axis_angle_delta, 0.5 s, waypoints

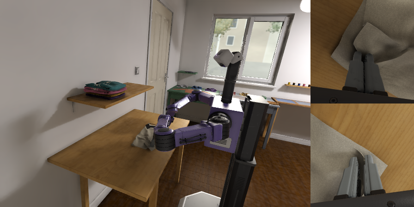R 490 -201 22, 33 -23 -92, -70 -71 -7, 11. L 466 123 22, 34 2 -94, 32 -94 9, 6. Base. Camera 103 1086 638, 34 -89 -29, -92 -37 7

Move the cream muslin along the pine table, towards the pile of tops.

right position: -1.0 -1.1 -0.1; rotation: -0.99 0.11 -0.01 0.4; gripper: 3.6
left position: -0.5 1.4 0.1; rotation: 0.96 0.16 0.24 0.1; gripper: 3.6
base: 0.0 0.0 0.0
